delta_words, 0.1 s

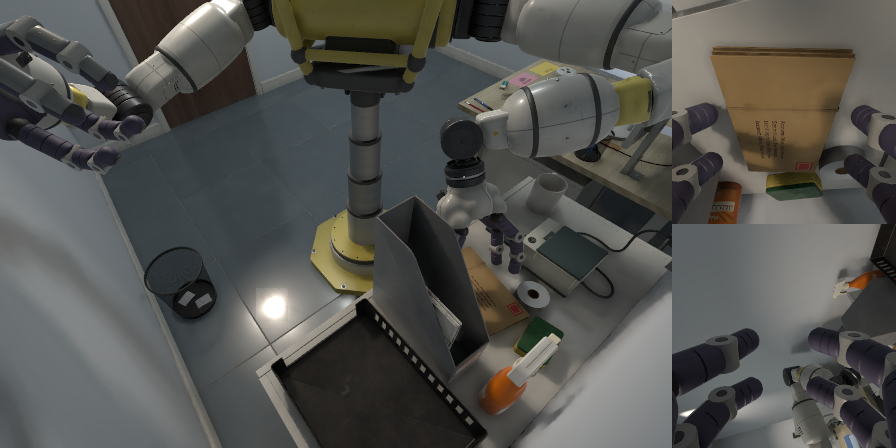R -315 238 396, 93 16 -32, -9 97 22, 50, tips 29 -38 234, 29 38 235, -29 38 235, -29 -37 235. L 304 758 471, 19 86 -47, 92 1 39, 138, tips 29 82 235, 29 -82 234, -29 -82 235, -29 82 235. Camera 796, -4 76 65, 100 6 0

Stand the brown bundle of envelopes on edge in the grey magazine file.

R right 0 close 1t500499500i500500500m500500500r500500500 L right 1 down 3 tipaway 0 close 9t500494500i500504501m500504500r500496500
